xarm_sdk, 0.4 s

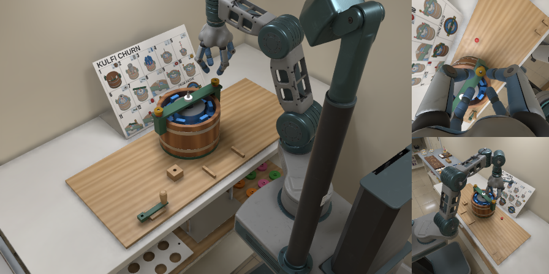R 563 -57 272, 0 0 -100, -99 15 0, 41, tips 0 -30 157, 31 0 157, 0 30 157, -31 0 157. Base. Camera -372 686 1039, 59 -44 -68, -60 -80 0
arm.set_servo_cartesian([563.5, -56.9, 272.0, 179.9, 0.1, -98.5])
arm.set_gripper_position(218)
arm.move_thumb(0.0, -29.8, 157.1)
arm.move_index(30.6, 0.0, 157.5)
arm.move_middle(0.0, 30.4, 157.5)
arm.move_ring(-30.7, 0.0, 157.1)
base.move(0.0, 0.0, 0.0)

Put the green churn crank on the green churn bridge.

arm.set_servo_cartesian([539.8, 90.1, 272.3, 180.1, -0.2, -49.5])
arm.set_gripper_position(219)
arm.move_thumb(0.0, -30.0, 157.1)
arm.move_index(30.6, 0.0, 156.7)
arm.move_middle(0.0, 30.6, 157.6)
arm.move_ring(-30.8, 0.0, 157.1)
